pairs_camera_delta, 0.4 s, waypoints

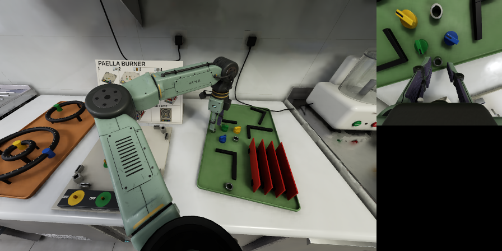R 121 -8 637, -1 74 68, -53 57 -62, 36. Base. Head 3 43. Camera 488, 0 -73 -68

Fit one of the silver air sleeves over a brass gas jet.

position x=+0 y=+22 z=+28 rotation rx=+0.4 ry=+0.4 rz=-0.4 | base forward=+0 left=+0 turn_left=+0.0 | head pan=+0.2 tilt=-0.1
